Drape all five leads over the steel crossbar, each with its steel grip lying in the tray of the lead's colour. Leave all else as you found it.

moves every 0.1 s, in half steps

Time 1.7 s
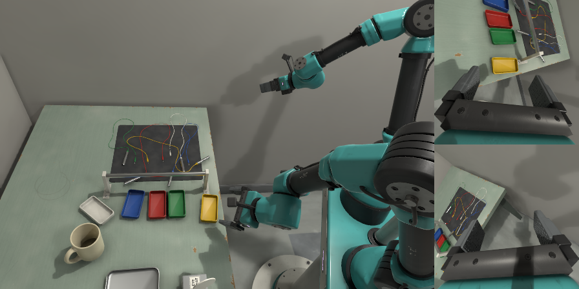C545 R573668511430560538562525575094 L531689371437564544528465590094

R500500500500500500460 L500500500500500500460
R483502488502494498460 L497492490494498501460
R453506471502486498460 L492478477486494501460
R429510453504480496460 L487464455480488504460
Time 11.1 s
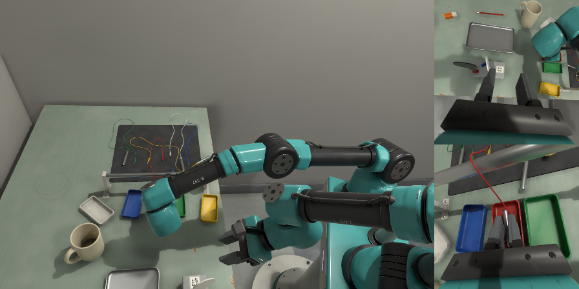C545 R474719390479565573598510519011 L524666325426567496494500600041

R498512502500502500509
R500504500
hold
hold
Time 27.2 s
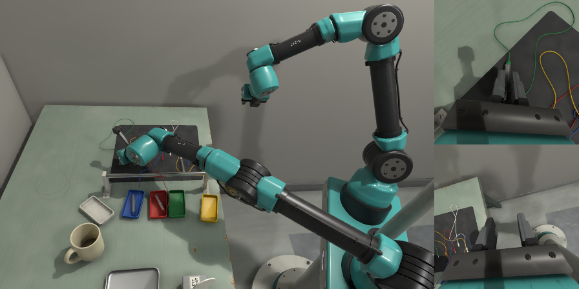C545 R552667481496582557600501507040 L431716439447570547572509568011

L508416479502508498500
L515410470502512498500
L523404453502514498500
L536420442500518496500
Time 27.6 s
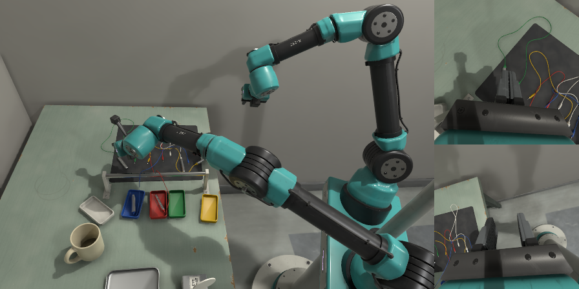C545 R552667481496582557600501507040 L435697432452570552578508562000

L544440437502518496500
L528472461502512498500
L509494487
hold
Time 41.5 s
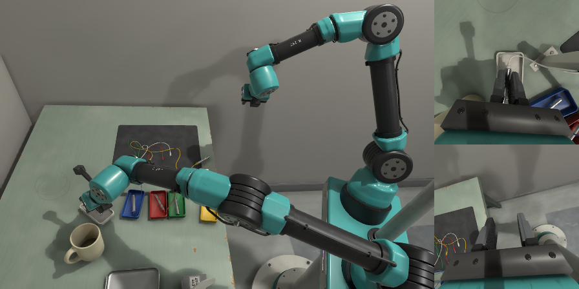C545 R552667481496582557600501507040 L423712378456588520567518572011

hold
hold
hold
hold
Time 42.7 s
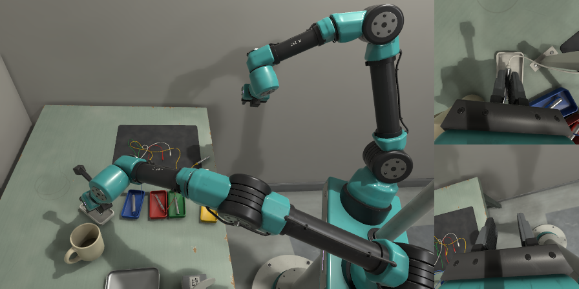C545 R552667481496582557600501507040 L423712378456588520567518572011

hold
hold
hold
hold
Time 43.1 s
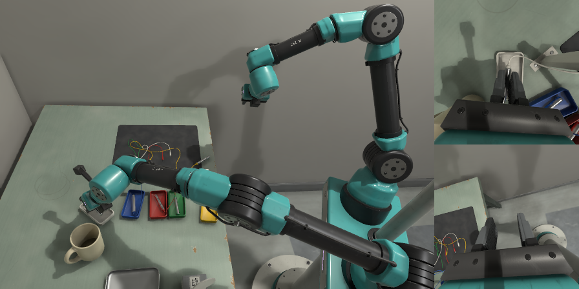C545 R552667481496582557600501507040 L423712378456588520567518572011

hold
hold
hold
L500522504500498500500
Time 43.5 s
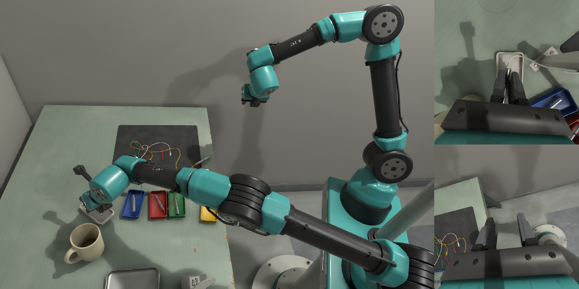C545 R552667481496582557600501507040 L423712378456588520567518572011

L501544510
L499544508
L498526502500498500510
L498514500500498500509
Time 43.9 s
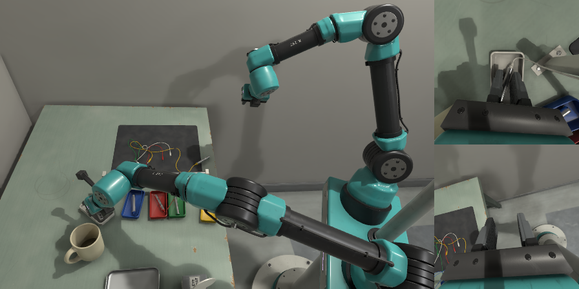C545 R552667481496582557600501507040 L423720380456588519566518573021

hold
L500500500
hold
hold
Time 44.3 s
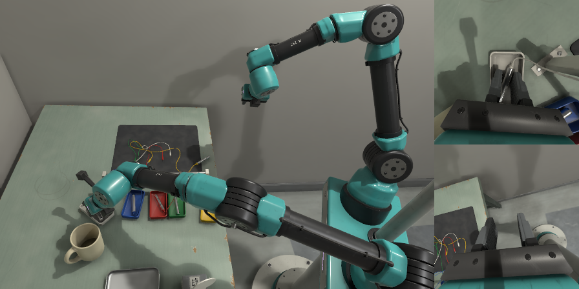C545 R552667481496582557600501507040 L423720380456588519566518573020

L508468503500508500500
L517436508500514500520
L526414515500520500500
L535414525500526498500
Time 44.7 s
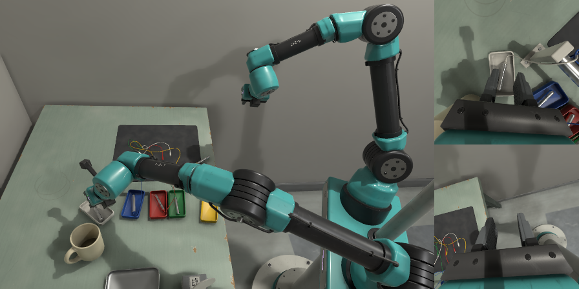C545 R552667481496582557600501507040 L427706382458588524575518564035

L544414538500530498500
L551430549500534496500
L559448560502536496500
L561464568504534496500
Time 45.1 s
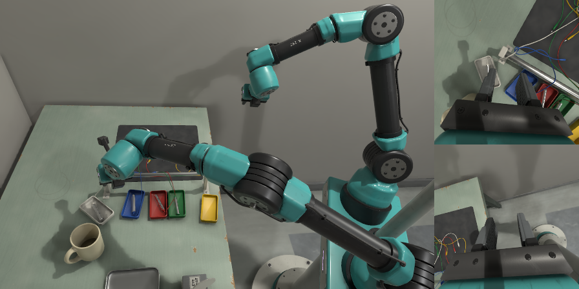C545 R552667481496582557600501507040 L439692393468588534589516543040

L568476577504536496500
L570488577502536496500
L572496575502534496500
L578502574503536494500
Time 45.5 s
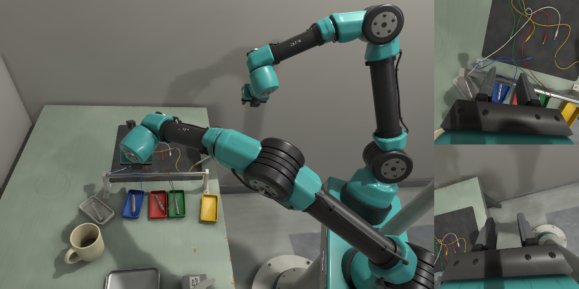C545 R552667481496582557600501507040 L455690410480588542597513519040

L580506568503534494500
L581510566503534494500
L587514563503534494500
L587518559503534494500
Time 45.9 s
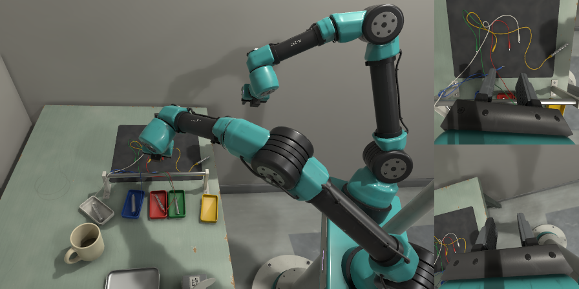C545 R552667481496582557600501507040 L473692424496588547599508493040

L588518557503534494500
L590522555501534492500
L588526553501532492500
L586532549503532494500
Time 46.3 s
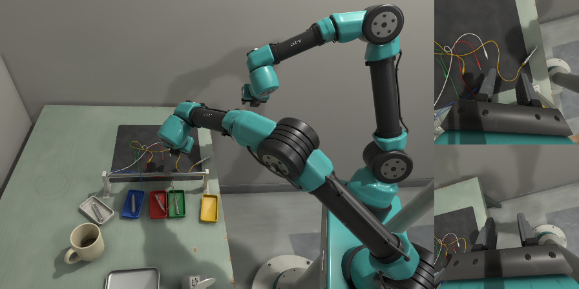C545 R552667481496582557600501507040 L492697436512587548595504469040

L587538547503532494500
L583544544503532494500
L570544537503528494500
L557542528501522494500
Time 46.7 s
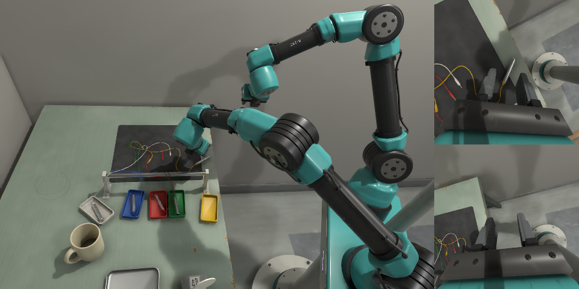C545 R552667481496582557600501507040 L509707445527585545586501448040

L534524517502514496500
hold
L500500500500500500500
hold
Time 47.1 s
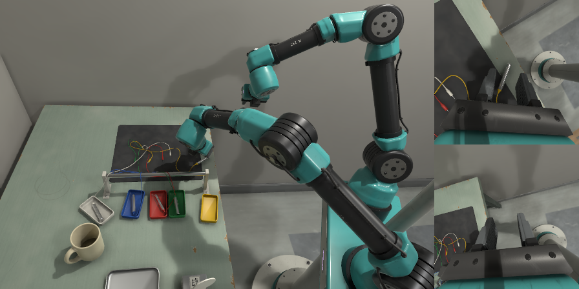C545 R552667481496582557600501507040 L512709447529585544583500445040

L500504500500500500488
L502522504500498500500
L505542508
L505546508
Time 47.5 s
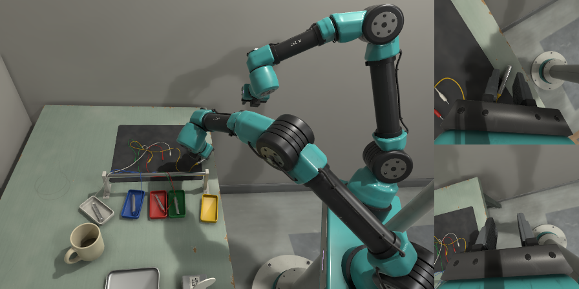C545 R552667481496582557600501507040 L513715448529585545584500446028

L502540504
L500530502
L500522500
hold
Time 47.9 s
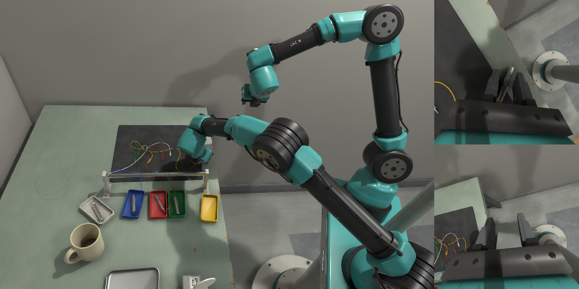C545 R552667481496582557600501507040 L513721448529585545584500446028

L500502500
L500500500500500500472
L500500500
hold
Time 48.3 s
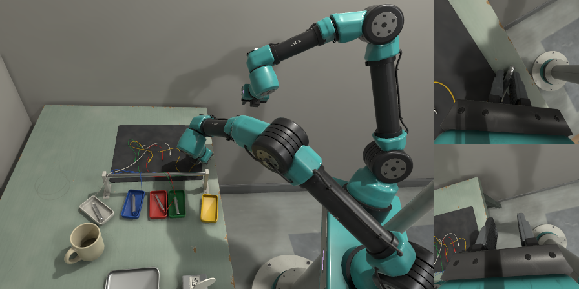C545 R552667481496582557600501507040 L513721448529585545584500446012

hold
hold
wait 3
L497478494500498500500
L495454486502496502500
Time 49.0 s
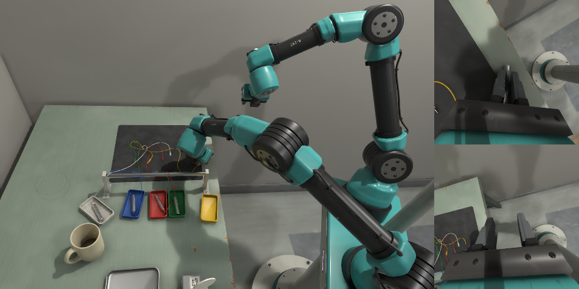C545 R552667481496582557600501507040 L513721448529585545584500446011

L493430475504492504500
L492418465504490504500
L491414451502488504500
L492424441502486502500
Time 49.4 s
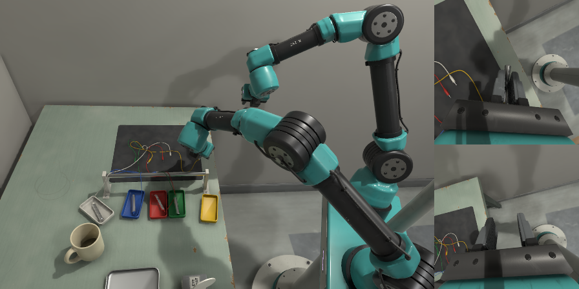C545 R552667481496582557600501507040 L511703440523584549588504453011

L492434426502484502500
L491448418502482502500
L495466410500480500500
L496480404500480500500
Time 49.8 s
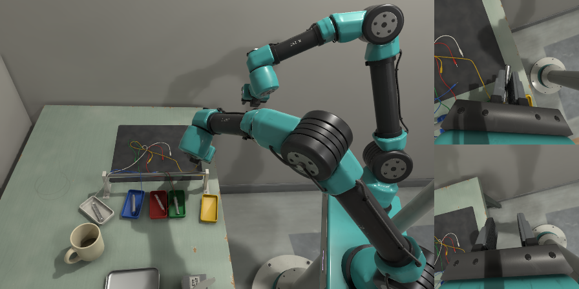C545 R552667481496582557600501507040 L510691422515583553594506465011

L498496402500480500500
L504508401500480498500
L515524410498480496500
L527538417497478494500
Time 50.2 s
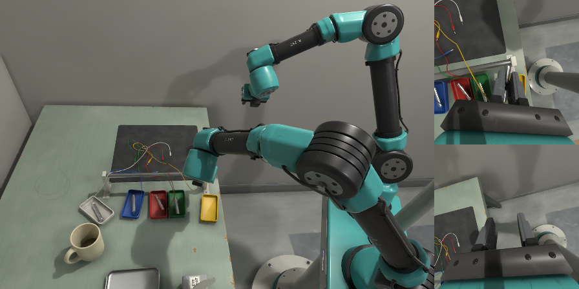C545 R552667481496582557600501507040 L511692401507583555598505480011

L537558434497480494500
L539570454496480496500
L534574474496484496500
L525564485496488496500
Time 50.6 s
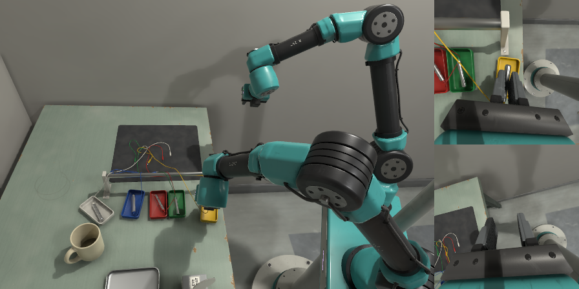C545 R552667481496582557600501507040 L518705391502584554600501494011

L512538495498492498500
L504512500
hold
hold
hold
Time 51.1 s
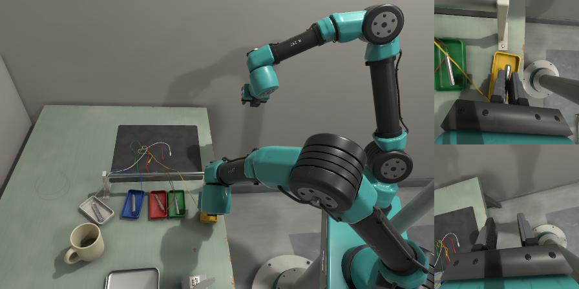C545 R552667481496582557600501507040 L520712390501585553600500498011

hold
L500502502
L499520508
L497538512500502500500
L499538510
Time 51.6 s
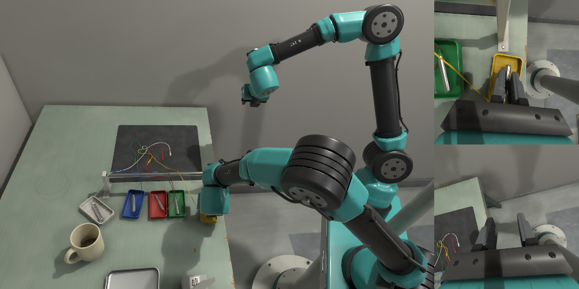C545 R552667481496582557600501507040 L520717392501585553600500497011

L501526506500500500510
L500514502
hold
hold
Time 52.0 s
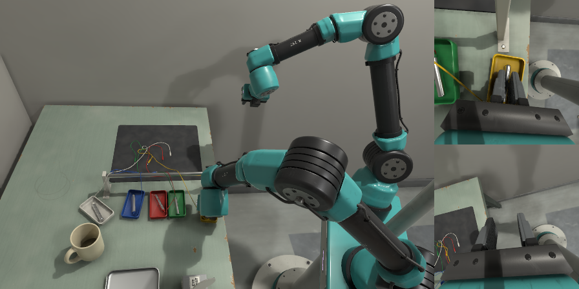C545 R552667481496582557600501507040 L520720392501585553600500498011

hold
hold
hold
hold
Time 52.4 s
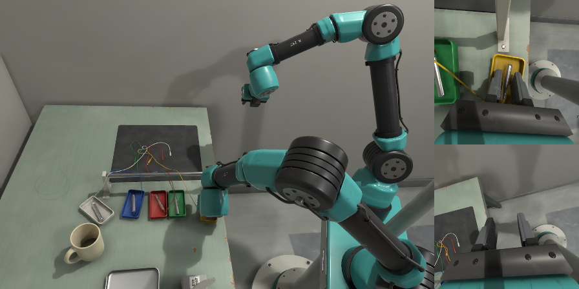C545 R552667481496582557600501507040 L520720392501585553600500498021

hold
L493470495500504500500
L487438489502506498540
L480416486504506498540
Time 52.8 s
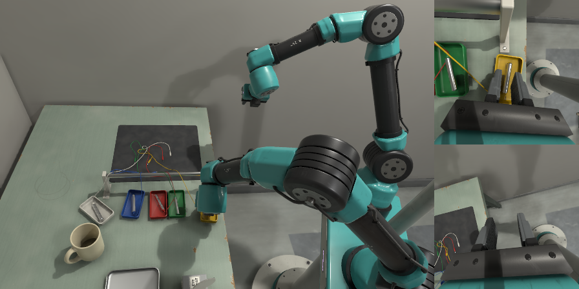C545 R552667481496582557600501507040 L518711390503584554600499495026

L476412484504506500540
L474408481502508500540
L472406479502508500500
L470406481502506500500
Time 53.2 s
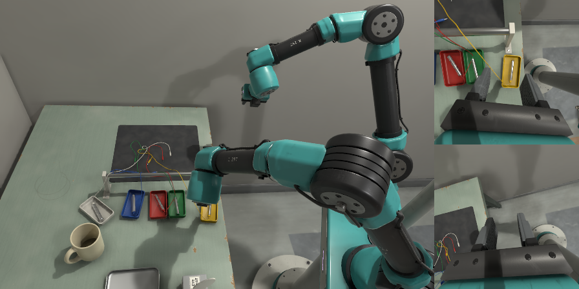C545 R552667481496582557600501507040 L512690386506583555599500490062

L470410481502506500500
L470410479502508500500
L470408479502508500500
L470408481502506500500
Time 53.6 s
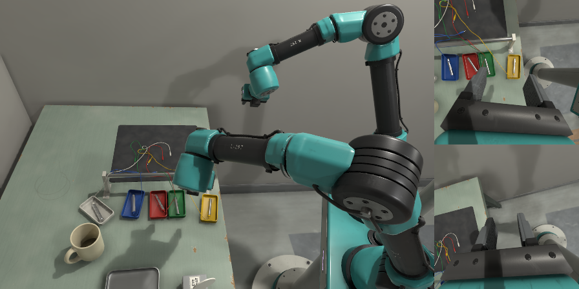C545 R552667481496582557600501507040 L505670381509583556599500484070

L472412481502506500500
L474422481502506500500
L478432484
L489462493500502500500
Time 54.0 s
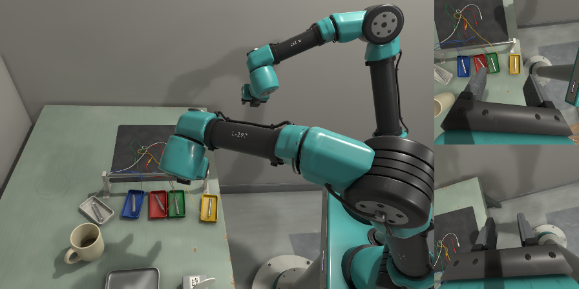C545 R552667481496582557600501507040 L500654378511582556598500481070

hold
L500502500
hold
hold
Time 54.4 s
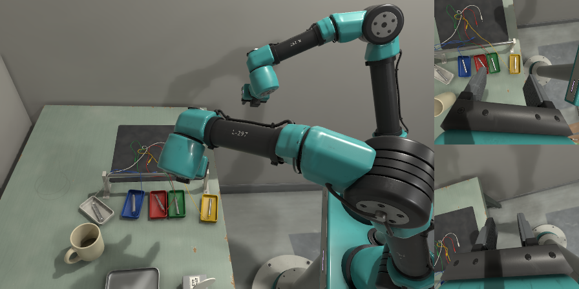C545 R552667481496582557600501507040 L500653378511582556598500481070

hold
hold
hold
hold
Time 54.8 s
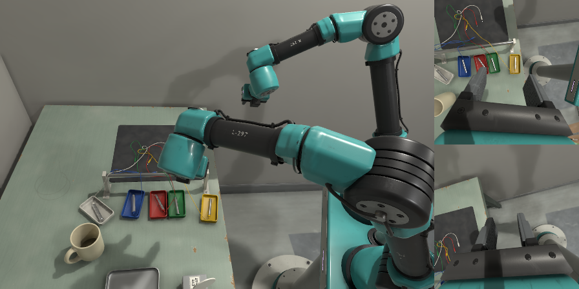C545 R552667481496582557600501507040 L500653378511582556598500481070

hold
hold
hold
hold
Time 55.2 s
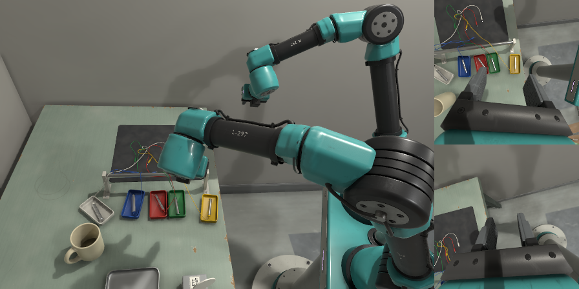C545 R552667481496582557600501507040 L500653378511582556598500481070

done
